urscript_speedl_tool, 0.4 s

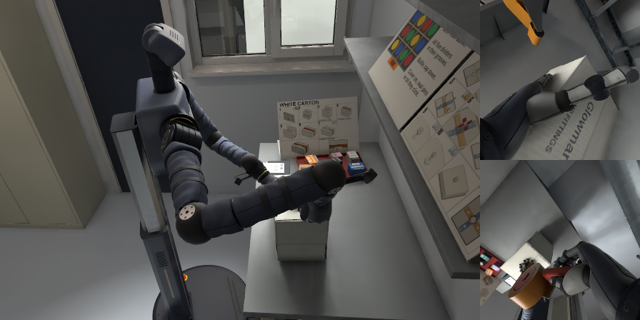R 147 641 713, -12 43 90, 6 90 -42, 15, tips 19 30 124, 23 61 126, 5 59 124, -13 53 119, -16 27 86. L 98 937 997, 31 91 -28, -68 42 61, 96, tips 122 -4 33, 29 -143 97, 7 -154 102, -15 -145 97, -44 -122 86. Base. Camera 1095, -4 57 82, 100 8 0

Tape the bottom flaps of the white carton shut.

speedl(in_tool([0.045, -0.120, 0.224, -0.25, -0.02, 0.03]), a=5) # right
rq_move(253) # right
set_thumb([0.000, 0.000, 0.000]) # right
set_index([0.000, 0.000, 0.000]) # right
set_middle([0.000, 0.000, 0.000]) # right
set_ring([0.000, 0.000, 0.000]) # right
set_little([0.000, 0.000, 0.000]) # right
speedl(in_tool([0.000, 0.000, 0.000, 0.00, 0.00, 0.00]), a=5) # left
rq_move(0) # left
set_thumb([0.000, 0.000, 0.000]) # left
set_index([-0.012, -0.004, -0.005]) # left
set_middle([-0.019, -0.007, -0.008]) # left
set_ring([-0.018, 0.003, 0.001]) # left
set_little([0.015, -0.004, -0.001]) # left
set_base([0.000, 0.000, -0.002])
